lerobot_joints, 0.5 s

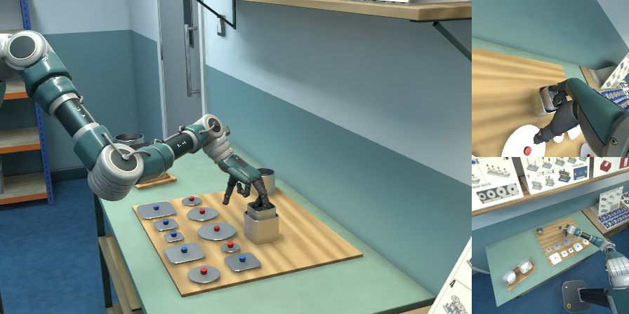R joints -36 35 49 101 13 -86 76, 168 -654 919, 0 0 -100, -27 -96 0, 79, tips 15 -12 123, 20 103 125, 5 61 120, -12 104 122, -21 37 55. Torso joints 826. Base. Camera -1221 -682 1510, 95 4 -32, 3 -100 -2
{"j1.pos": -36.5, "j2.pos": 35.5, "j3.pos": 48.6, "j4.pos": 100.9, "j5.pos": 13.2, "j6.pos": -85.5, "j7.pos": 75.9, "grip.pos": 82, "thumb_x.pos": 15.4, "thumb_y.pos": -12.0, "thumb_z.pos": 123.0, "index_x.pos": 19.8, "index_y.pos": 103.0, "index_z.pos": 125.1, "middle_x.pos": 4.8, "middle_y.pos": 60.6, "middle_z.pos": 119.8, "ring_x.pos": -12.3, "ring_y.pos": 103.8, "ring_z.pos": 122.3, "little_x.pos": -21.0, "little_y.pos": 37.5, "little_z.pos": 54.5, "t1.pos": 826.2, "forward.pos": 0.0, "left.pos": 0.0, "turn_left.pos": 0.0}

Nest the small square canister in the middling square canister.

{"j1.pos": -34.9, "j2.pos": 34.2, "j3.pos": 44.1, "j4.pos": 96.5, "j5.pos": 10.6, "j6.pos": -80.6, "j7.pos": 78.3, "grip.pos": 81, "thumb_x.pos": 15.3, "thumb_y.pos": -12.2, "thumb_z.pos": 123.3, "index_x.pos": 21.5, "index_y.pos": 107.1, "index_z.pos": 124.0, "middle_x.pos": 5.1, "middle_y.pos": 56.7, "middle_z.pos": 118.1, "ring_x.pos": -13.7, "ring_y.pos": 106.7, "ring_z.pos": 121.8, "little_x.pos": -20.7, "little_y.pos": 36.9, "little_z.pos": 55.0, "t1.pos": 824.8, "forward.pos": 0.1, "left.pos": 0.0, "turn_left.pos": 0.0}
